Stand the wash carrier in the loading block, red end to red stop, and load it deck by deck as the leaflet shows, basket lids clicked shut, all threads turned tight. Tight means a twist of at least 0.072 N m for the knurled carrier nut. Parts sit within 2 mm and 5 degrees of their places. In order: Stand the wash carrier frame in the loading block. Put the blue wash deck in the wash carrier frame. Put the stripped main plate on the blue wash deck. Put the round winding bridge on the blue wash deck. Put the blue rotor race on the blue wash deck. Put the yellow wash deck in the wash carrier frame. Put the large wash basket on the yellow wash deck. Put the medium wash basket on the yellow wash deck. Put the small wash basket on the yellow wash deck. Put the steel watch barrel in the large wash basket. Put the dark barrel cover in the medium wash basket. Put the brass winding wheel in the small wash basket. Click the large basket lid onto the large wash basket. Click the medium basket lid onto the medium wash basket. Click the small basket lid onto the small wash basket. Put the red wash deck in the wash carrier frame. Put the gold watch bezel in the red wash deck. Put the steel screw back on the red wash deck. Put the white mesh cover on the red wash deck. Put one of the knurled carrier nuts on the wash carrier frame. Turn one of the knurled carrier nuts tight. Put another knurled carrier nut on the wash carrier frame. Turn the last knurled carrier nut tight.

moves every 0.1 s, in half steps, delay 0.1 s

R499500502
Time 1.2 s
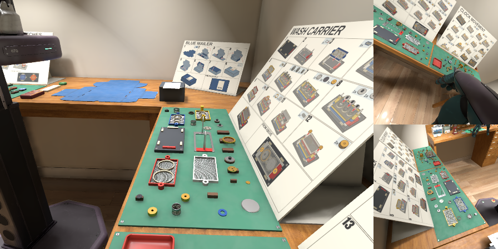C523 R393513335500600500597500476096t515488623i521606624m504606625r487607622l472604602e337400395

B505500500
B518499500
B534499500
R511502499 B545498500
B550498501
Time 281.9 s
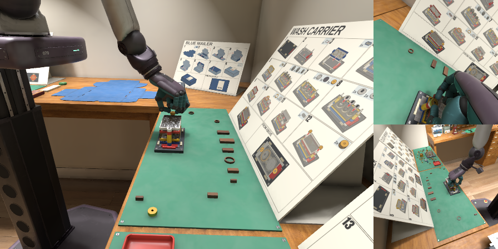C523 R489559409499600500599501488005t519532606i518561608m507544572r490541565l478540558e439425389

Rt490501500i509498500
Rt489502500i510496500
Rt492503500i506495500
Rt498505500i501494499
Rt503507499i497493498
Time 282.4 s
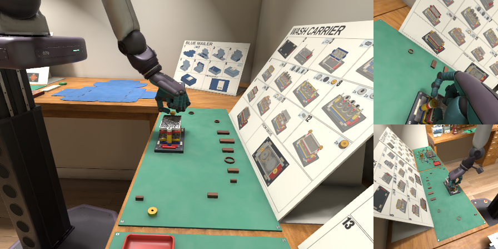C523 R490559410499600500599501488005t507532606i529560609m507544572r490541565l478540558e439425390

Rt505507499i496493498
Rt505504499i497496499
hold
Rt506503498i496497497
Rt507503498i495497497
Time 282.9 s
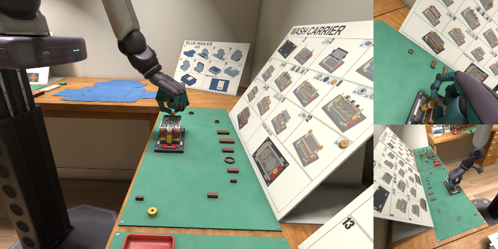C523 R490559410500600500599500488000t508536607i527556609m507544572r490541565l478540558e439425390

Rt508503498i495497497
Rt509503498i495496498
Rt509504498
Rt508504497i497496498
Rt507504497
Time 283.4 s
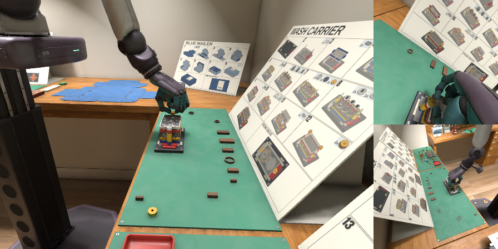C523 R490559409500600500599500488002t514534607i520558609m507544572r490541565l478540558e439425390

Rt504498499i498503500
Rt503497500i499506501
R499498502t501496500i500507501
Rt497498500i503504500
Rt492500500i508500500
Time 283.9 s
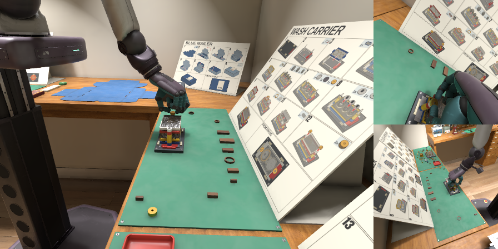C523 R489559410499600500599501488007t519531606i518562609m507544572r490541565l478540558e439425390

Rt488502500i510497500
Rt491503500i508496500
Rt496504500i503495499
Rt502506500i498494499
Rt505507499i496493498
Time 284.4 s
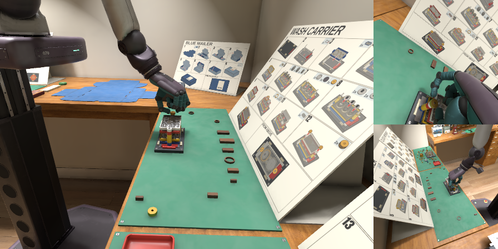C523 R489559409499600500599501488003t507533606i529559608m507544572r490541565l478540558e439425390

Rt505505499
Ri497496499
Rt505503498i496496498
Rt506503498
Rt507502498i495497497
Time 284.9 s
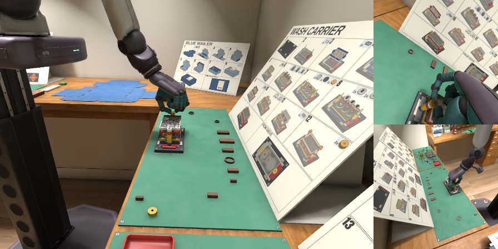C523 R490559409500600500599500488000t509536607i526557609m507544572r490541565l478540558e439425390

Rt508503498
Rt509503497i495496497
Rt508504497
Rt508504498
Rt505499499i498501500
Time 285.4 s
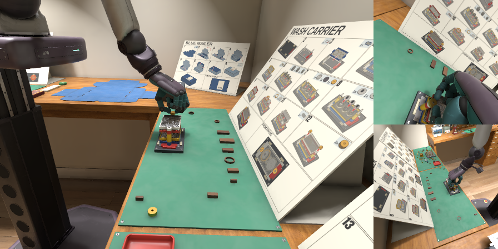C523 R489559409500600500599500488002t515534607i519559608m507544572r490541565l478540558e439425389

R497498503t504498499i499504500
Rt503497499i499506500
Rt499498499i502504500
Rt493499500i506501500
R498498499t489501500i510498500
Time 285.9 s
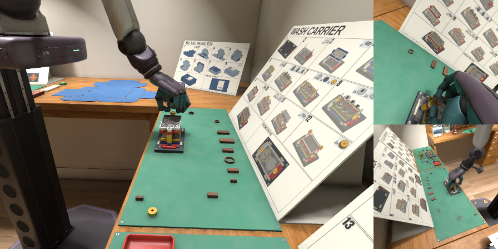C523 R489559410499600500599501488008t518531605i519563608m507544572r490541565l478540558e439425390

Rt489502501i509496500
Rt494503500i505495500
Rt500505500i500494499
Rt504507499i496493499
Rt505507499i496493498
